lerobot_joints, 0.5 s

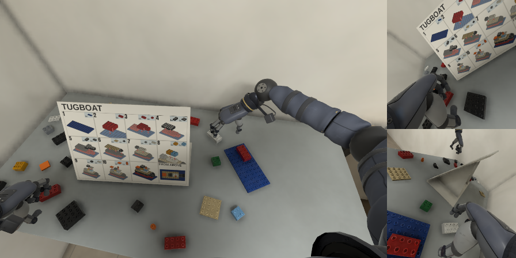R joints 54 44 -67 76 105 -66 -73, 537 -199 76, -2 4 -100, 0 100 4, 81, tips 15 -2 124, 24 94 126, 6 94 125, -10 41 63, -22 40 58. L joints 82 107 -120 132 34 -30 47, 330 401 111, 0 0 -100, -100 10 0, 22, tips 17 -21 107, 17 -73 107, 6 -44 74, -10 -40 66, -22 -39 59. Torso joints 723. Base. Camera 124 -10 667, 60 -8 -79, -13 -99 0
{"right_j1.pos": 54.4, "right_j2.pos": 43.8, "right_j3.pos": -67.2, "right_j4.pos": 75.6, "right_j5.pos": 104.5, "right_j6.pos": -66.0, "right_j7.pos": -72.7, "right_grip.pos": 84, "right_thumb_x.pos": 15.0, "right_thumb_y.pos": -1.8, "right_thumb_z.pos": 124.4, "right_index_x.pos": 23.7, "right_index_y.pos": 94.1, "right_index_z.pos": 125.7, "right_middle_x.pos": 6.1, "right_middle_y.pos": 94.4, "right_middle_z.pos": 125.5, "right_ring_x.pos": -9.7, "right_ring_y.pos": 40.5, "right_ring_z.pos": 63.2, "right_little_x.pos": -21.8, "right_little_y.pos": 39.7, "right_little_z.pos": 58.2, "left_j1.pos": 82.0, "left_j2.pos": 107.1, "left_j3.pos": -120.1, "left_j4.pos": 131.5, "left_j5.pos": 34.5, "left_j6.pos": -30.3, "left_j7.pos": 46.9, "left_grip.pos": 23, "left_thumb_x.pos": 16.5, "left_thumb_y.pos": -21.1, "left_thumb_z.pos": 106.5, "left_index_x.pos": 16.9, "left_index_y.pos": -72.8, "left_index_z.pos": 107.3, "left_middle_x.pos": 6.1, "left_middle_y.pos": -43.7, "left_middle_z.pos": 74.4, "left_ring_x.pos": -10.1, "left_ring_y.pos": -40.3, "left_ring_z.pos": 65.9, "left_little_x.pos": -21.7, "left_little_y.pos": -39.3, "left_little_z.pos": 59.5, "t1.pos": 723.1, "forward.pos": 0.0, "left.pos": 0.0, "turn_left.pos": 0.0}

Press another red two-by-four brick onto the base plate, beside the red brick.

{"right_j1.pos": 60.7, "right_j2.pos": 28.0, "right_j3.pos": -70.4, "right_j4.pos": 60.1, "right_j5.pos": 96.8, "right_j6.pos": -55.3, "right_j7.pos": -54.7, "right_grip.pos": 84, "right_thumb_x.pos": 15.1, "right_thumb_y.pos": -1.7, "right_thumb_z.pos": 124.5, "right_index_x.pos": 23.6, "right_index_y.pos": 94.3, "right_index_z.pos": 125.7, "right_middle_x.pos": 6.1, "right_middle_y.pos": 94.4, "right_middle_z.pos": 125.4, "right_ring_x.pos": -9.7, "right_ring_y.pos": 40.5, "right_ring_z.pos": 65.8, "right_little_x.pos": -21.0, "right_little_y.pos": 39.2, "right_little_z.pos": 59.5, "left_j1.pos": 82.0, "left_j2.pos": 107.2, "left_j3.pos": -120.0, "left_j4.pos": 131.5, "left_j5.pos": 34.6, "left_j6.pos": -30.3, "left_j7.pos": 46.8, "left_grip.pos": 23, "left_thumb_x.pos": 16.5, "left_thumb_y.pos": -21.1, "left_thumb_z.pos": 106.7, "left_index_x.pos": 16.9, "left_index_y.pos": -72.9, "left_index_z.pos": 107.4, "left_middle_x.pos": 6.1, "left_middle_y.pos": -43.7, "left_middle_z.pos": 74.7, "left_ring_x.pos": -10.1, "left_ring_y.pos": -40.2, "left_ring_z.pos": 65.8, "left_little_x.pos": -21.3, "left_little_y.pos": -39.5, "left_little_z.pos": 59.3, "t1.pos": 722.6, "forward.pos": 0.0, "left.pos": 0.0, "turn_left.pos": 0.0}
